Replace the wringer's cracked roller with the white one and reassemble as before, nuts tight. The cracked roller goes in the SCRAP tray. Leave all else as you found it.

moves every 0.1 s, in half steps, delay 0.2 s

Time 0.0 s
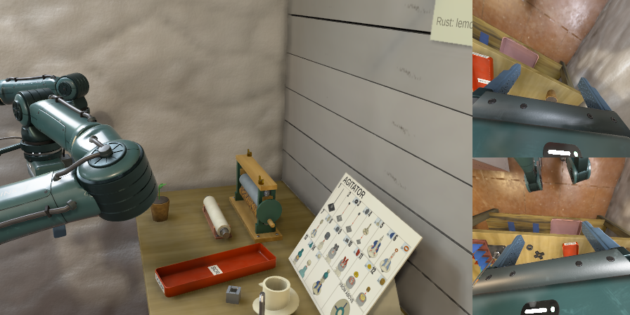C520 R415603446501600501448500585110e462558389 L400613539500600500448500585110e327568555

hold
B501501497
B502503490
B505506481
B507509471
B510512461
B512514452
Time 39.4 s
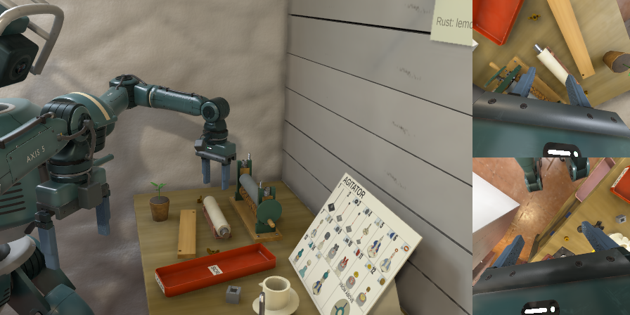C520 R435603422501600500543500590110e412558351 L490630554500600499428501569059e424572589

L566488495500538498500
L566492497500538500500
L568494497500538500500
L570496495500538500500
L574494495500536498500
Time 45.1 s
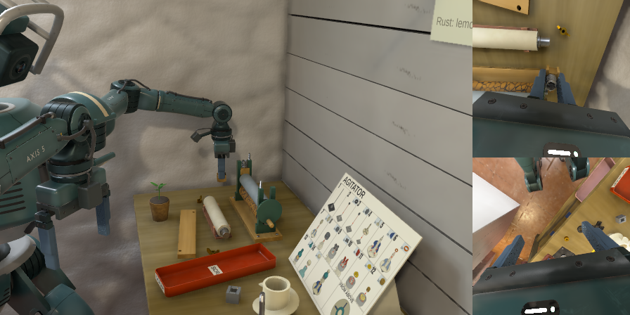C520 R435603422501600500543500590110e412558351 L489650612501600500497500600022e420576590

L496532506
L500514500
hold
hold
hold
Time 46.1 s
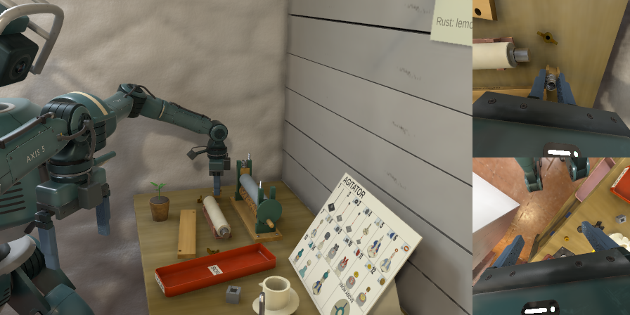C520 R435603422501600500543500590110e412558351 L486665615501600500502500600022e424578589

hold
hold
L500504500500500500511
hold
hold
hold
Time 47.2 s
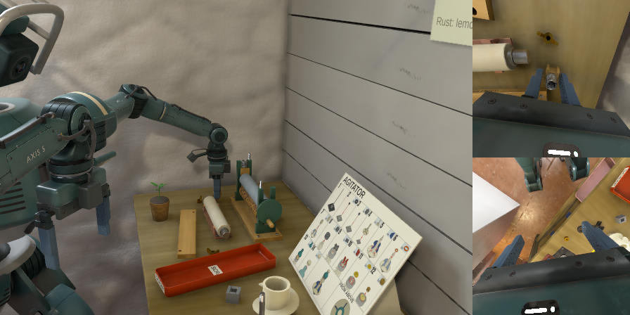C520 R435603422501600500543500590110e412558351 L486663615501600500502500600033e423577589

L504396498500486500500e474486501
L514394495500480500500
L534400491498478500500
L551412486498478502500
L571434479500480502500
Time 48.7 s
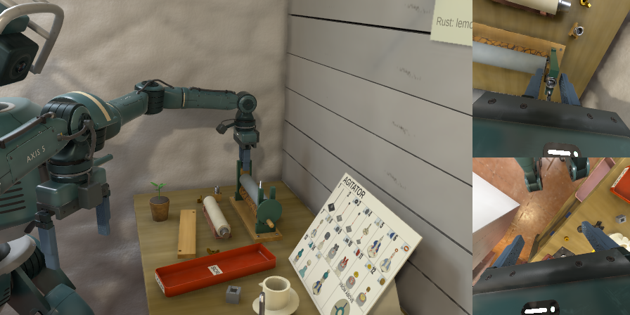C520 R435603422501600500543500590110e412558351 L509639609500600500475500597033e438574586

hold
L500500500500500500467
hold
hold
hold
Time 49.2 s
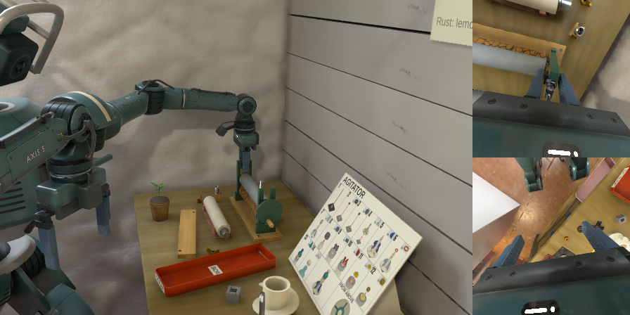C520 R435603422501600500543500590110e412558351 L509640609501600500475500597023e438574586

hold
hold
L500488500
L500468500
L500446500
L500426500
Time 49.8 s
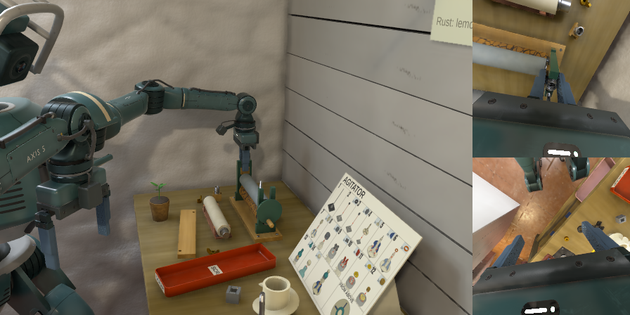C520 R435603422501600500543500590110e412558351 L509637609501600500475500597022e438574586

L500414496
L498412492
L491432476e492504502
L482462451500498500500
L475494427500490500500
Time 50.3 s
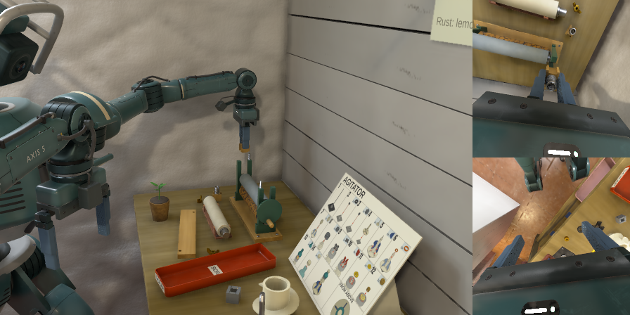C520 R435603422501600500543500590110e412558351 L508616607501600500475500597022e437574586

L471520413500480500500
L468538407498472500500
L468548407498468500500
L470552409498468502500
L470552409498468502500e484502503
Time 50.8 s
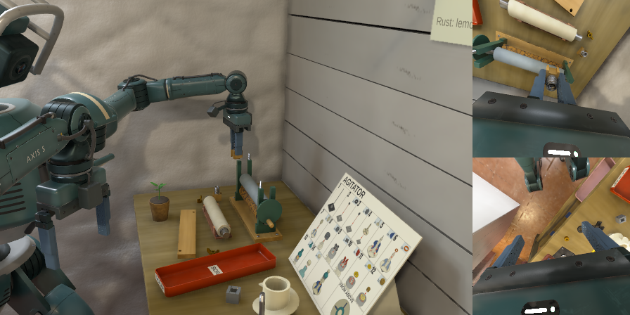C520 R435603422501600500543500590110e412558351 L501621585501600501458500591022e425572589

L470552409498466500500e486506503
L471552411498466500500
L471554413498466500500
L471556415498466500500
L471560417498468500500
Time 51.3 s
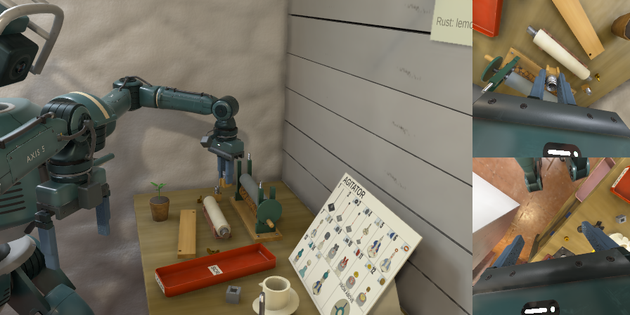C520 R435603422501600500543500590110e412558351 L492635561500600500432500574022e423572589

L473562419498468500500
L475566425500470500500
L477570433500478500500
L482566451500488500500
L491552472
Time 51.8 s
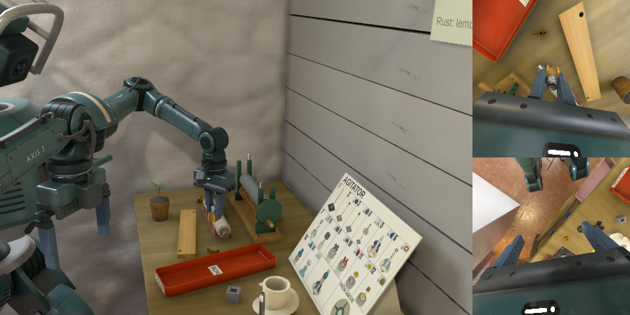C520 R435603422501600500543500590110e412558351 L485652541500600500415500553022e432573588

L496534488498498500500
hold
hold
hold
hold
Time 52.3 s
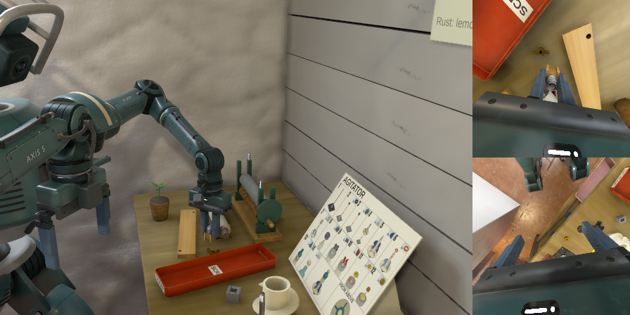C520 R435603422501600500543500590110e412558351 L483660537500600499414500551022e436574586

L502514500
L502528500
L500532500
L498522500
L500512500
hold
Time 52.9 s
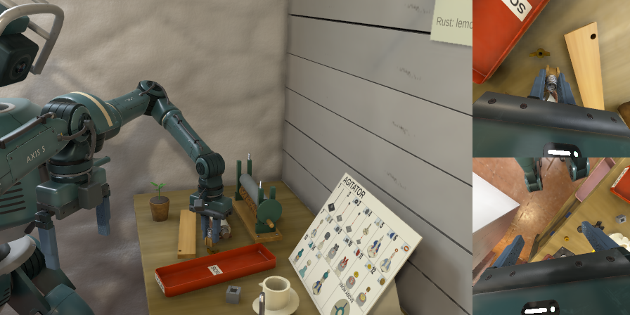C520 R435603422501600500543500590110e412558351 L484665537500600499414500551022e438575586

hold
L500504500498500500528
hold
hold
hold
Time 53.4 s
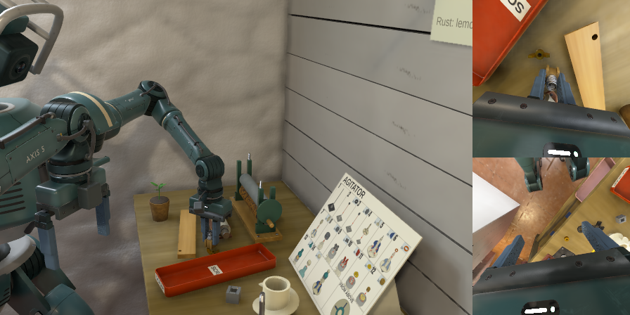C520 R435603422501600500543500590110e412558351 L483666537500600498414501551031e439575586

L500500500
hold
L500496500
L500478500500498500500e488502504
L502456504500494500500e476500507
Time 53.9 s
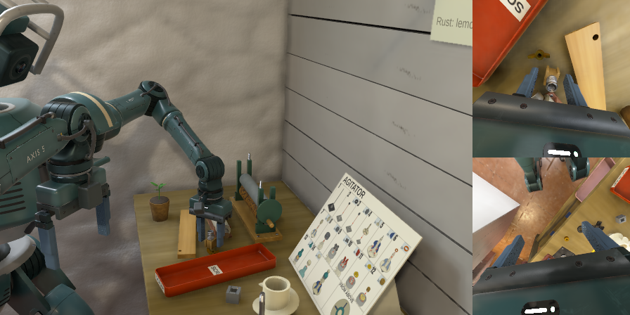C520 R435603422501600500543500590110e412558351 L483666537500600498414501551050e439575586

L513434518500484500500
L527422533500472500500
L542424552500466500500
L551436564500464500500
L555442570502462500500
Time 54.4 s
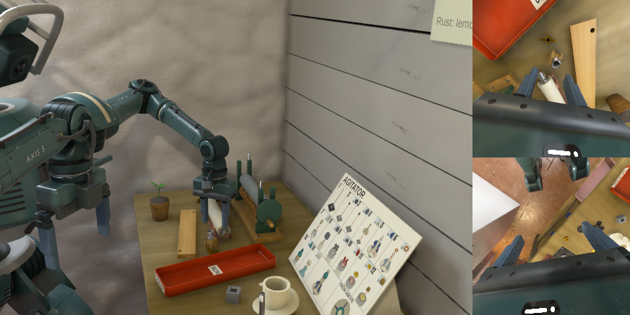C520 R435603422501600500543500590110e412558351 L489649543500600498406501535050e431574588

L557444572502462500500
L559446572500464500500
L559452574500464500500e524510495
L561462578502464500500e530514493
L561476576502464500500
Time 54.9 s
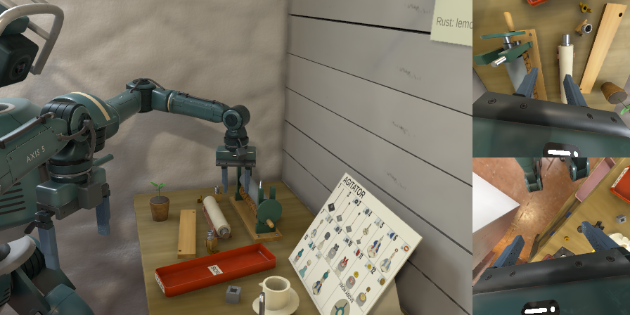C520 R435603422501600500543500590110e412558351 L505635563500600499400500501050e434574587

L551508564502470500500
L538538549502476500500
L521566529502486500500
L508580510500494498500
L502568502
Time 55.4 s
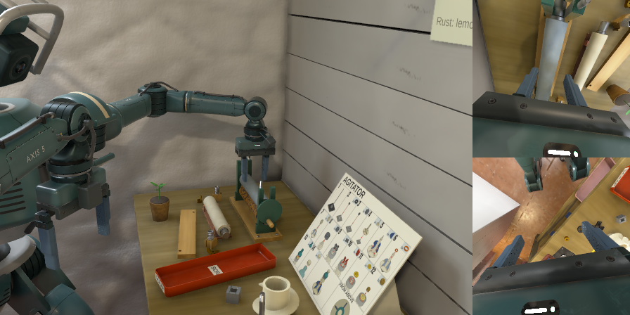C520 R435603422501600500543500590110e412558351 L516639578500600500403500476050e442576584

L500546500
L500522500502500500500
L500508500
hold
hold
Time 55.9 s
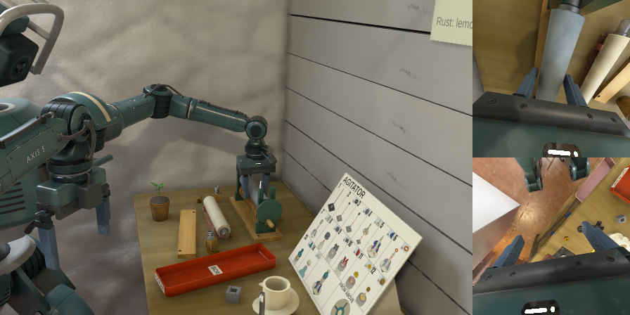C520 R435603422501600500543500590110e412558351 L517650578501600500403501475050e444577584

L500500500500500500460
L500500500500500500460
L500500500500500500460
L498500500500500500490
L498496500500500500490
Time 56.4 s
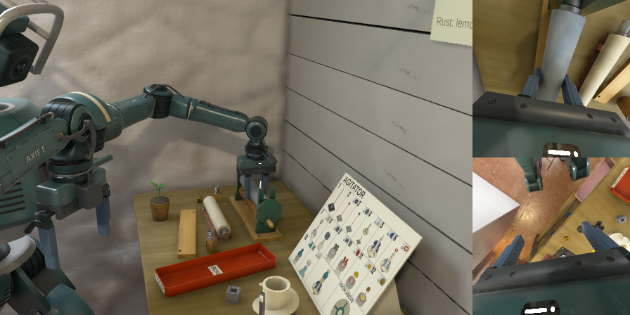C520 R435603422501600500543500590110e412558351 L517650578501600500403501475040e444577584

L498480500500500500490
L500458500
L502432500
L500418500
L500408498
L500406498
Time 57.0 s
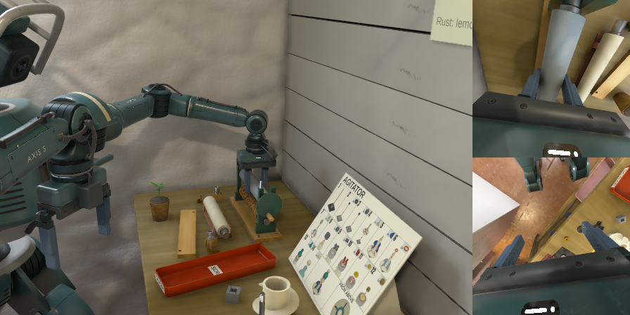C520 R435603422501600500543500590110e412558351 L517641578500600500403500475040e442576584

L504410498500500500500
L512422498
L530454493
L546490490498502500500
L562526488496504498500
